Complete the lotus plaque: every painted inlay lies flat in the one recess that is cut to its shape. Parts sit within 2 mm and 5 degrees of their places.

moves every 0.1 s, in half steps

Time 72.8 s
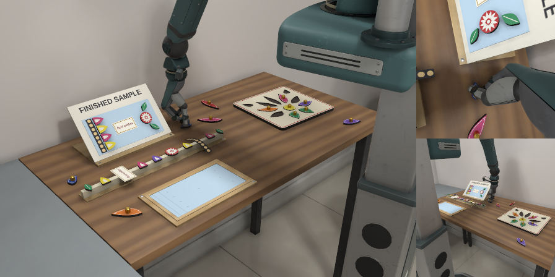C528 R484657579559580487422560517000t545546619i521545620m505540564e511525550

R535460517500522500500
R559462527500538500500
R582476541500554500500
R596490549500564500500
R602500555499570498500
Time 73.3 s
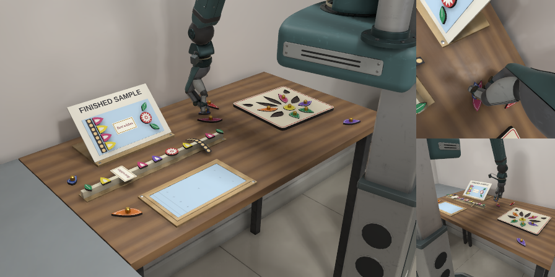C528 R502651587548580464436560548000t545546619i521545620m505540564e521515558

R603500557500572500500
R602500560500572500500
R602500560500572500500
R602500564500572500500
R603500566500570500500
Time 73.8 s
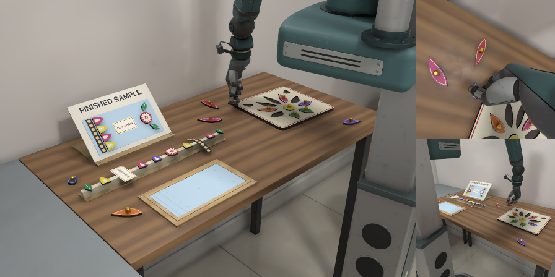C528 R527651602516580442479560577000t545546619i521545620m505540564e542514570

R603500569500570500500
R604500570500570500500
R605500572500570500500
R607500573500568500500
R607500573502568499500
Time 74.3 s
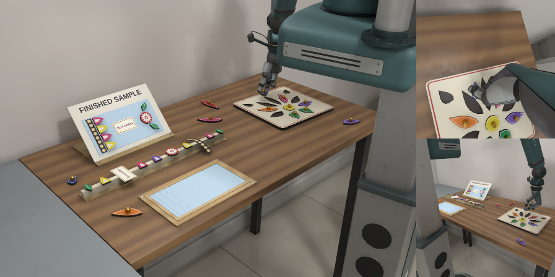C528 R553651620479579443528561574000t545546619i521545620m505540564e563519576

R606500574502564499500
R595504564502556499500
R577508551500544500500
R548508533500528500500
R524508519502514499500
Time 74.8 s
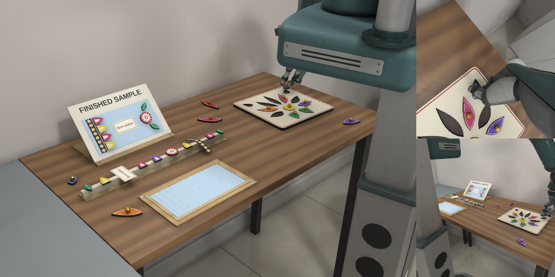C528 R572652634458580456555561557000t545546619i521545620m505540564e577529576

R508506507
R503502501502502499500
R500500500
hold
hold
R497510499500500500500
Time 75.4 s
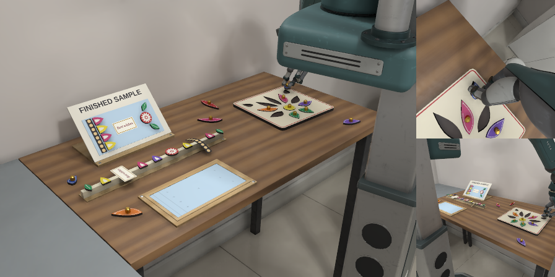C528 R573653635458580457556560557000t545546619i521545620m505540564e578530576

R498520501500502500500
R498524501
R500518500500502500500
R501512497
hold
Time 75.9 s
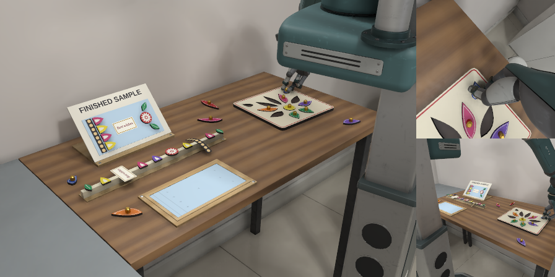C528 R573657635457580458557560556000t545546619i521545620m505540564e578535576

hold
R500500500
hold
hold
Rt501501500
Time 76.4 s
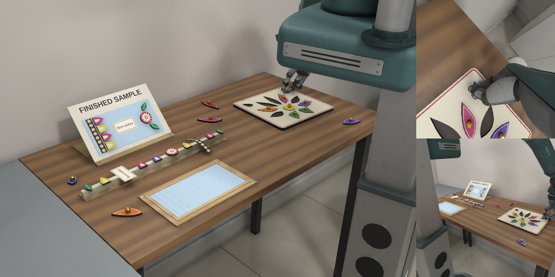C528 R573657635457580458557560556000t545546619i521545620m505540564e578535576

hold
hold
Rt500500499
Rt501500499
hold
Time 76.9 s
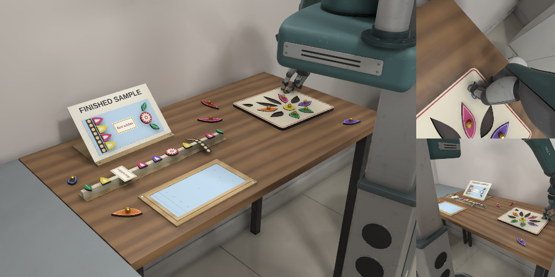C528 R573657635457580458557560556000t547546618i521545620m505540564e578535576

hold
Rt501500500
hold
hold
Rt501501500
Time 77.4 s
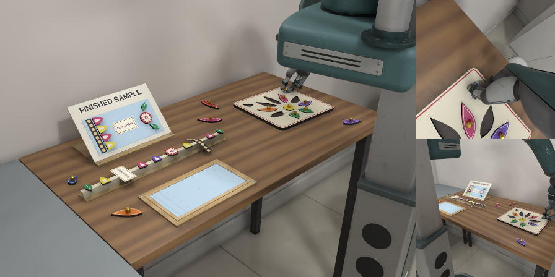C528 R573657635457580458557560556000t548546618i521545620m505540564e578535576

R500498500t508501497
R500492500
R503486496500498500500
R506484490500494500500
R518484471500480500500
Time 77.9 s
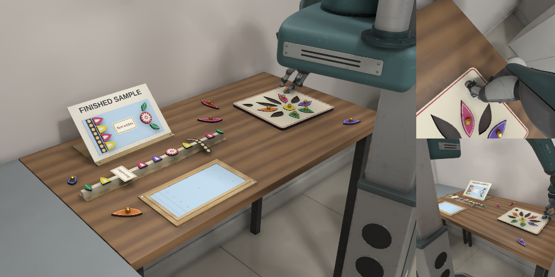C528 R573655634458580457556560557000t556547615i521545620m505540564e578532576

R535484448500462500500
R554488424500444500500
R570494404500430500500
R580498393500420500500
R585500390497418499500
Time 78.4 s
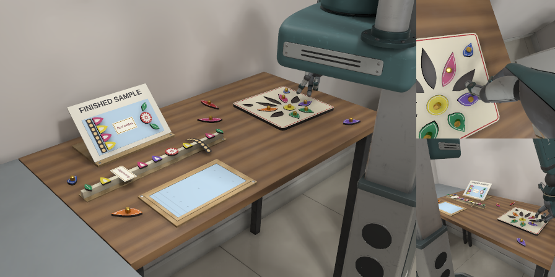C528 R589653613485581443521559578000t556547615i521545620m505540564e587518575

R588500391497418499500
R588500396498418501500
R581500407500426500500
R569504422500438500500
R551506444498456501500
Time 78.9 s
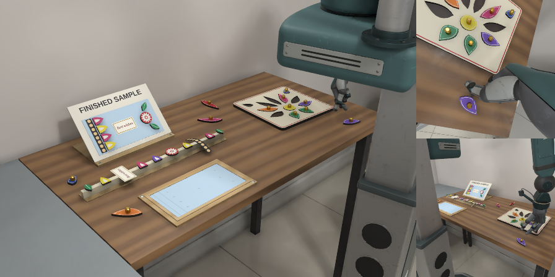C528 R611653588524580445469560574000t556547615i521545620m505540564e602510570

R530506467498474501500
R513504486500488500500
hold
hold
hold
Rt494500502
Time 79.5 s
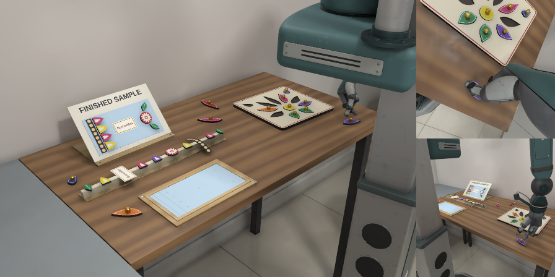C528 R616654584530580448460560569000t556547615i521545620m505540564e605510569

hold
R500500500
hold
hold
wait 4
R500510500t500499500
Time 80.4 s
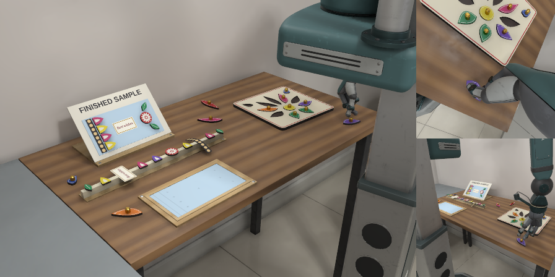C528 R616654584530580448460560569000t550547617i521545620m505540564e605510569

R500520500
R500526500t500499500
R500522500
R500512500
hold
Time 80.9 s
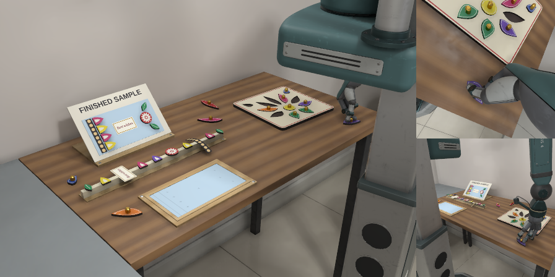C528 R616659584530580448460560569000t550546617i521545620m505540564e605515570

hold
Rt497500501
hold
hold
Rt497500501
hold
